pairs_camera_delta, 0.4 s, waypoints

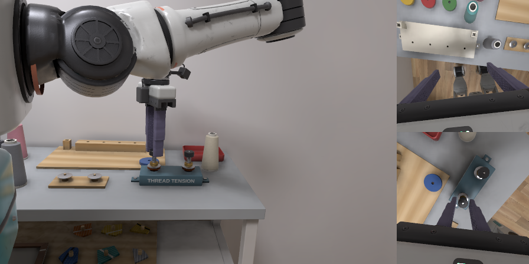R -112 44 751, -6 97 24, 52 23 -82, 34. L -526 -60 558, -6 97 24, 92 -3 38, 128. Base. Camera 316, 6 -97 -24

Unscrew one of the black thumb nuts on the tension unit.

R: position x=-1 y=+0 z=+0 rotation rx=-3.0 ry=+53.1 rz=+13.2 | L: position x=+0 y=+0 z=+0 | base forward=+0 left=+0 turn_left=+0.0
